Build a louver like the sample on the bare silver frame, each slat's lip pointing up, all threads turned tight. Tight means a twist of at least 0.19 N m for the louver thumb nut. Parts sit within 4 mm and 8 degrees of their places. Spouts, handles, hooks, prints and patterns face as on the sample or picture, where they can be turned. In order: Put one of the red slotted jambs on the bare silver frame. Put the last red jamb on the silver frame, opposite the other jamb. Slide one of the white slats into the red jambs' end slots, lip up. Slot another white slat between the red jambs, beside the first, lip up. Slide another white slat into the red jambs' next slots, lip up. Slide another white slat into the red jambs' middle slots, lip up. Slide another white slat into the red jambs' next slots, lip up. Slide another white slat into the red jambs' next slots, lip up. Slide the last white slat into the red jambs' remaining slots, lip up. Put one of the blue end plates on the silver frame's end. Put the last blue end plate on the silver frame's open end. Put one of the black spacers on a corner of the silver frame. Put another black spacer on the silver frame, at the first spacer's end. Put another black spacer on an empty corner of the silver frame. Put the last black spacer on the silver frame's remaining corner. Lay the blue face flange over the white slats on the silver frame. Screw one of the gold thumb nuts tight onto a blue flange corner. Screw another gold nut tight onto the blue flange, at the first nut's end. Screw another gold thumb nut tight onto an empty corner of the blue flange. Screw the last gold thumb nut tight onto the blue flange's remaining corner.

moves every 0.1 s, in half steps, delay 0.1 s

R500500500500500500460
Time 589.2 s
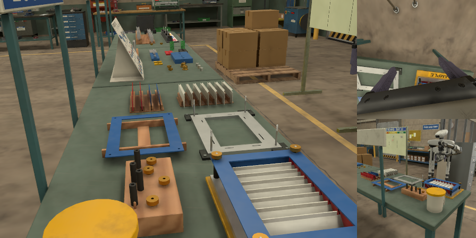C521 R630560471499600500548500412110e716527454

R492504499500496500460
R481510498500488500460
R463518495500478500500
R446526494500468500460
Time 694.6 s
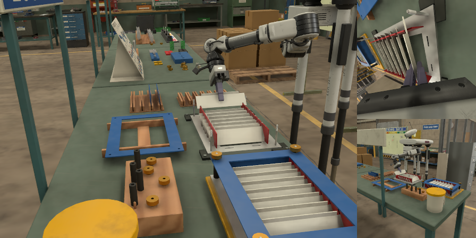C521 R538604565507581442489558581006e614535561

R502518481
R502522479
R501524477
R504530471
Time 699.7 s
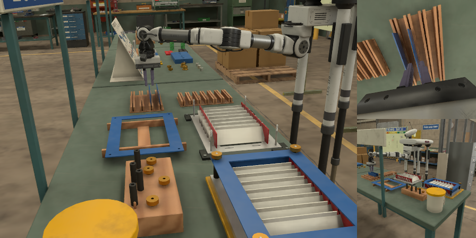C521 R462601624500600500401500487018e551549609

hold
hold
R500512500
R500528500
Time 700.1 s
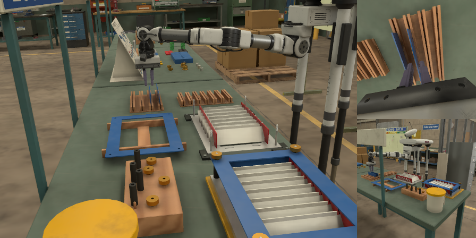C521 R462601624500600500401500487018e551549609

R500544500
R500548500
R501542503
R500532500
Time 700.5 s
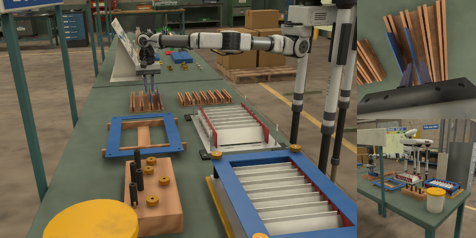C521 R462609624500600500401500487018e551553608

R500516500
hold
hold
R500500500500500500482
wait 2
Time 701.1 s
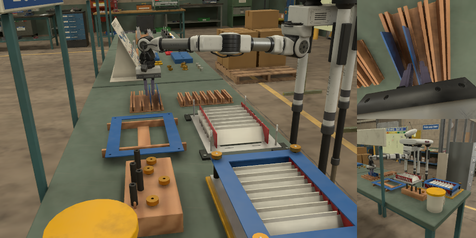C521 R462612624500600500401500487018e551555607

hold
hold
hold
R500498500
R500480500
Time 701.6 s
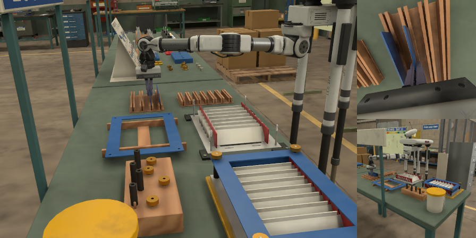C521 R462613624500600500401500487002e551555607

R500456500
R500422500
R502402494500502500500
R520408469500512500500
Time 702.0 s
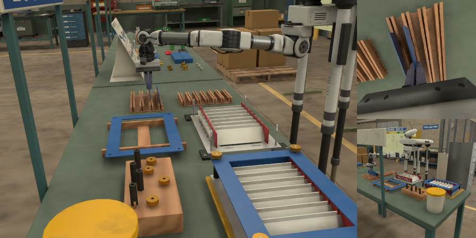C521 R462602624500600500401500487002e551551608

R541432440500522500500
R558464412500528500500
R564486403500532500500
R567500400501534498500
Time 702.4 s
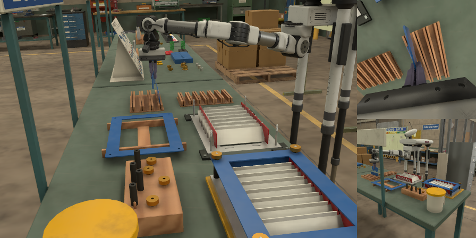C521 R471590611499600500400499502002e558543599

R566500402501534498500
R565498400501534498500
R565498400500534500500
R565500400500534500500
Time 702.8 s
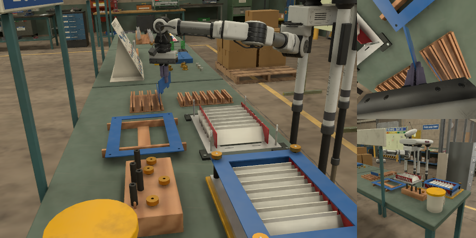C521 R484590591500600500404500527002e572542582

R566500402500534500500
R564500402500534500500
R564500402500534500500
R564498402501534498500
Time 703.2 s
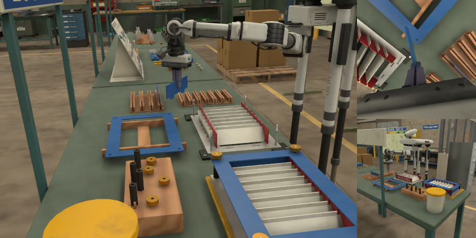C521 R497590571499600500413499549002e586542570

R566498402501534498500
R566498402500534500500
R564500402500534500500
R564500402498534499500
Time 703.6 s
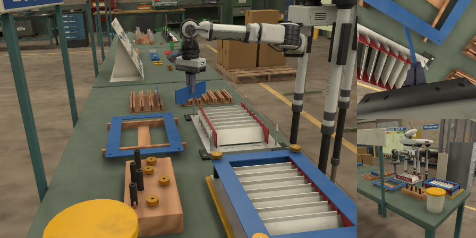C521 R510590551499600501427499568002e598543564

R564500402498534499500
R564498402500534500500
R565498400500534500500
R565498400500534500500
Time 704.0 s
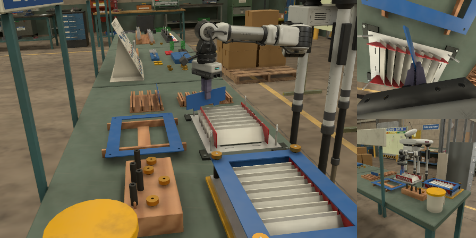C521 R523590531500600500445499584002e607544560

R564500402500534500500
R564498402500534500500
R564500402498534499500
R564506402497534501500
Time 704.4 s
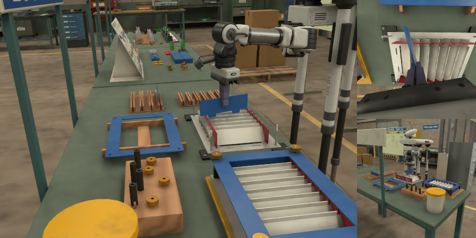C521 R536590510500600501467499594002e612546558

R559518408499532502500
R543550431500524500500
R523578462498514499500
R509580484498506499500
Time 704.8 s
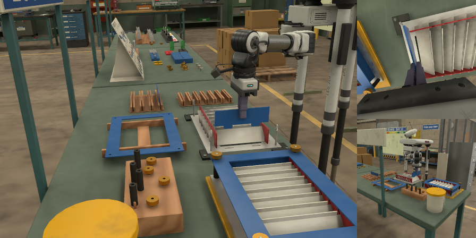C521 R547597494499600501485499599002e610549558

R504558495
R499530502
R499514502
hold
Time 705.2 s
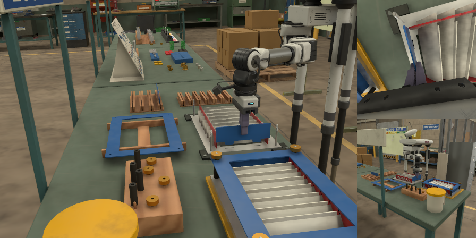C521 R548608493499600500487500599002e612556556

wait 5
R499498502
hold
hold
hold
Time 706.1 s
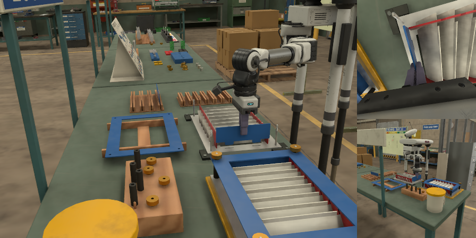C521 R547608493499600500487500599002e612556556

R500506500
R500516500
R500520500
R500518500
R500516500
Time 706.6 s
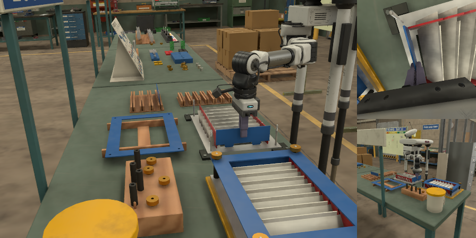C521 R547611493499600500487500599002e613557556

R500516500
R500510500
hold
hold
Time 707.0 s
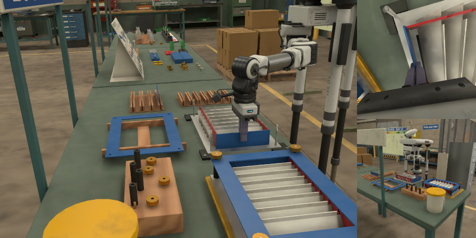C521 R547614493499600500487500599002e613558556

R500500500500500500511
hold
hold
hold
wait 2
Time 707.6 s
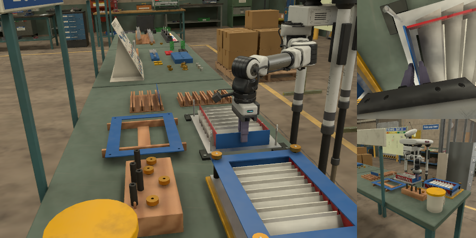C521 R547614493499600500487500599013e613558556

R500490500
R500470500
R497446507500498500500
R489426521500494500500
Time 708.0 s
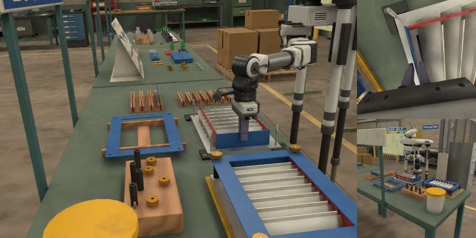C521 R547612493499600500487500599013e613557556

R474434545500486500505
R457460575500474500500
R445488596500468500500
R442500603500466500500
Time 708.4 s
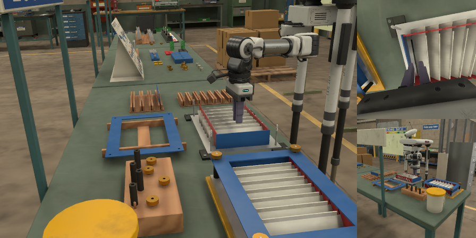C521 R543599501499600500477500597013e614551557

R442502603502464501500e494500499
R440502603502464501500e486502503
R440502603502464501500
R440502603500464500500
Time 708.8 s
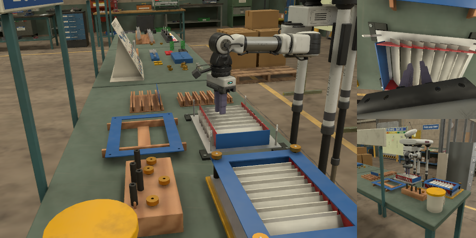C521 R531599522499600500454500589018e615550557

R442502603500464500500
R440500603501466498500
R441500601503466499500
R440502603502464501500
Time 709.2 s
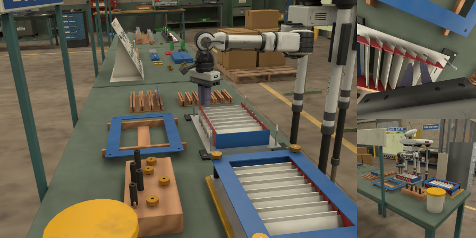C521 R519600543500600499434500575018e608548559

R443502602500464500500
R442500603500466500500
R440500603500466500500
R440502603500464500500
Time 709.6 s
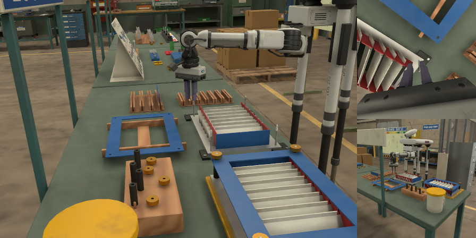C521 R507600564500600500417500556018e597547563

R441502601500464500500
R441502601502464501500
R441500601501466503500
R441500601499466502500
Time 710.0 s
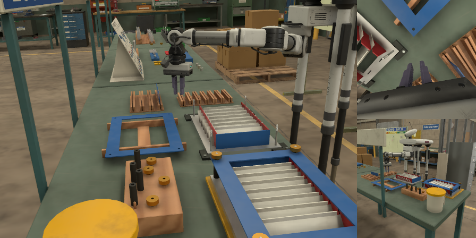C521 R495600585500600500406500534018e584546570

R440502603500466500500
R440502603500464500500
R441502601500464500500
R444500598499466502500
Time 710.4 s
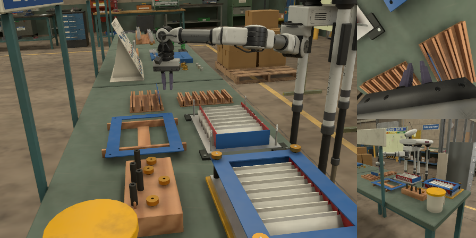C521 R483600606500600500401500510018e570546582

R453500584499472502500
R464500563500480500500
R477500538502486501500
R488502519
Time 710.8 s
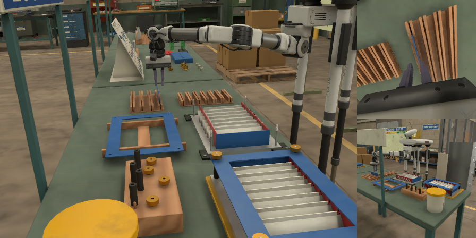C521 R473600623500600500400500490018e560546595

R495500507
R499500502500500500500
R500500500
hold
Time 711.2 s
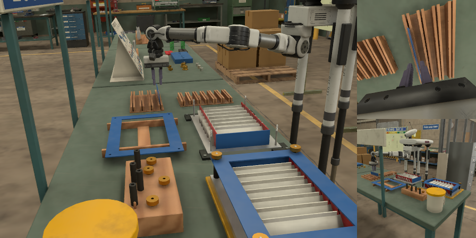C521 R472601626500600501401500487018e558546597

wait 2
R500514500
R500528500
R500544500
R500548500
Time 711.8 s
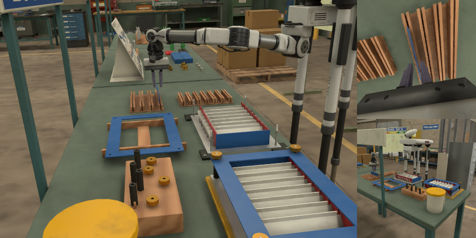C521 R472604626500600501401500487018e558548597

R500542500
R500532500
R500518500
hold
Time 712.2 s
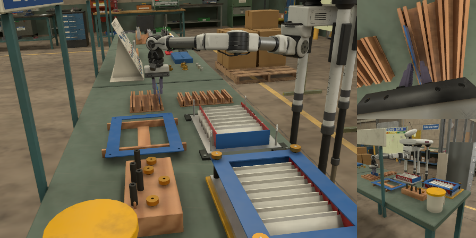C521 R472612626500600501401500487018e558551596

hold
R500500500500500500482
hold
hold
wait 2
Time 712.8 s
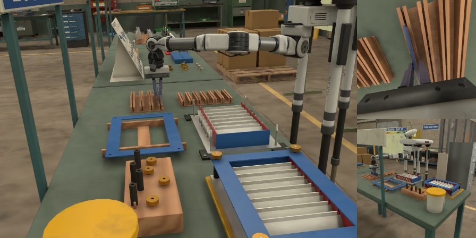C521 R472613626500600500401500487007e558552596

hold
R500496500
R500480500
R500456500
R498424499
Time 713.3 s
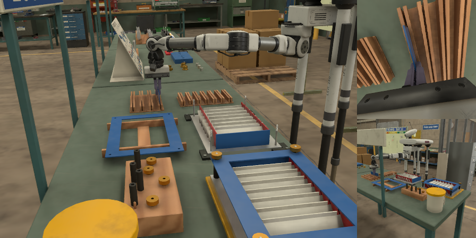C521 R472612626500600501401500487002e558551596

R502404496499502502500e501464507
R518408484500512500500e518462488
R538430467500524500500
R552462455500534500500
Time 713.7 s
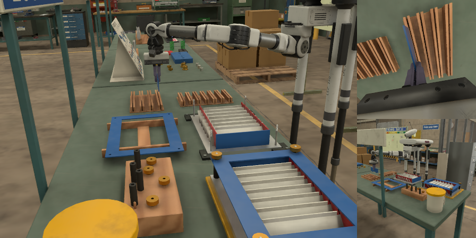C521 R473595625499600500400499490002e559544596

R559486449500540500500
R559498449501540498500
R559498449499540497500
R561498450499540497500
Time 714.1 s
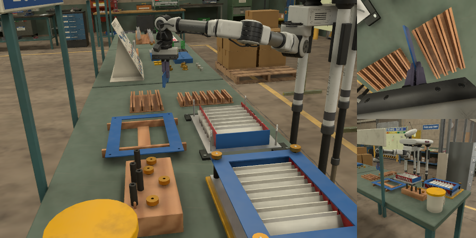C521 R484590615499600500401499516002e570541584

R560498447500540500500
R560500447500540500500
R560500447500540500500
R559500449501540498500
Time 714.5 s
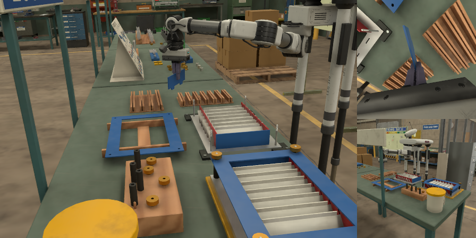C521 R496590604499600500410499543002e581541574

R559498449501540498500
R559498449501540498500
R559498449500540500500
R559500449500540500500
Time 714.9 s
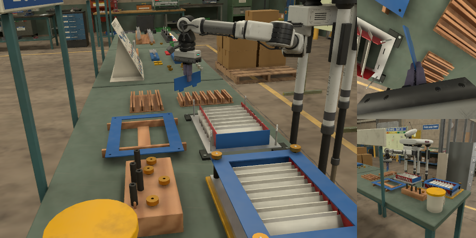C521 R508590594500600500426500567002e594542566

R559500449500540500500
R559500449501540498500
R559498449500540500500
R559498449500540500500e563518480
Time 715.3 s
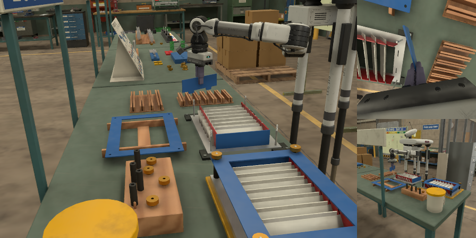C521 R520590583500600500447500585002e607544560

R560500447500540500500
R559508449501540498500
R556520452500538500500
R541552466500528500500
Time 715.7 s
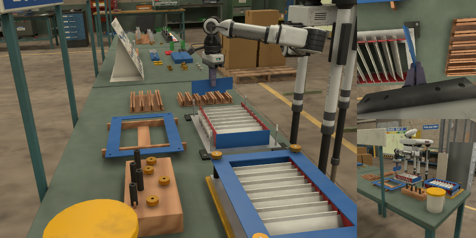C521 R532591573499600500473500596002e620547556

R522578479500516500500
R508578492
R502556496
R502530501
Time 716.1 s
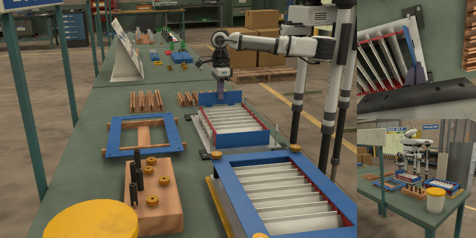C521 R538604567499600500487500599002e627555554

R500514500
hold
hold
hold
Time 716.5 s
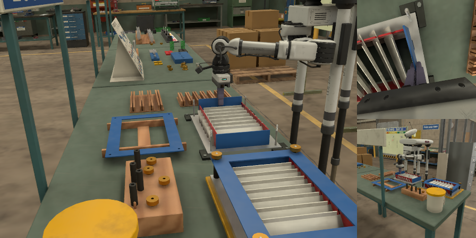C521 R538608567499600500487500599002e628557554

R502506501
R502516501
R502522501
R500520500
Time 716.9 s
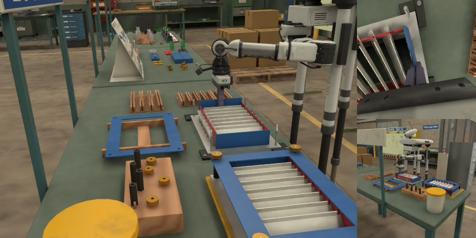C521 R538610567499600500487500599002e628558554

R500516500
R500514500
R500510500
hold
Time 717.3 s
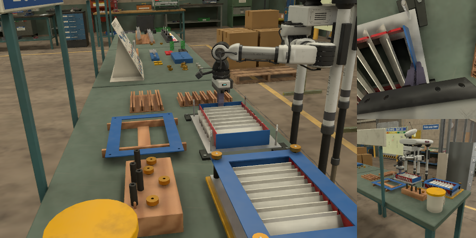C521 R538614567499600500487500599002e628559554

hold
R500500500
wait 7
R500498500500500500511
R500500500
hold
hold
hold
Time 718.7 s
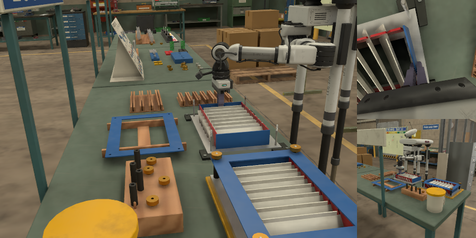C521 R538614567500600500487500599012e628560554

hold
hold
R500490500
R500478500
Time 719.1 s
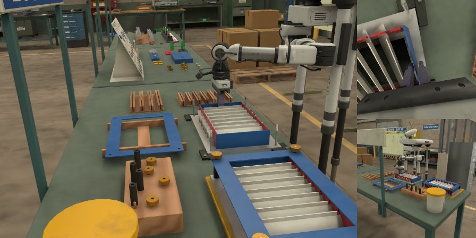C521 R538614567500600500487500599013e628560554

R498458499
R498438499
R498426499
R500424500
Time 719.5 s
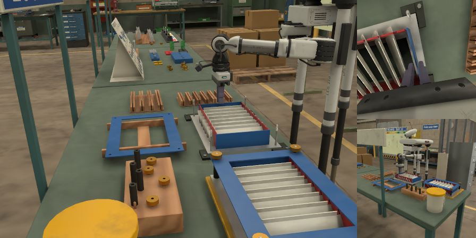C521 R538604567500600500487500599013e627556554

R500436500
R500454500
R500476500
R500492500
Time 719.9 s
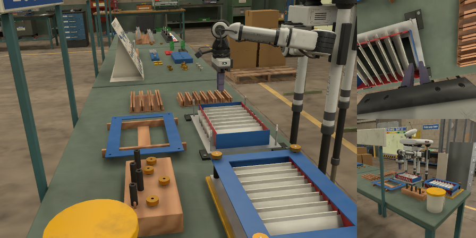C521 R538592567499600500487500599013e627549555

R500498500
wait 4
R500502500
R501504498
hold
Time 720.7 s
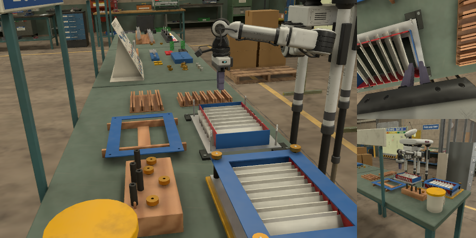C521 R538592567500600500487500599013e627548555

hold
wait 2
B500501500
B500504500
B501506500
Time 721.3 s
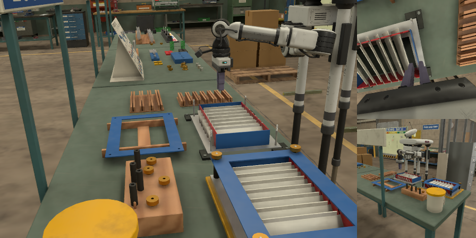C521 R538592567500600500487500599013e627548555

R500500500 B501509500
B501511500
B501514500
B502516500
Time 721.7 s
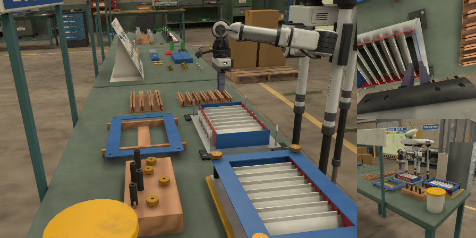C521 R538592563500600500487500599013e627548552

B502519500
B502521500
B502524500
B502526501
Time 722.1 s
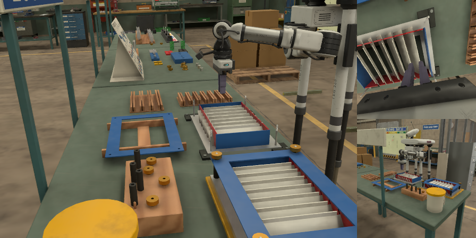C521 R538592555500600500487500599013e627548544

B503528501
B503530500
B503532500
B503534500
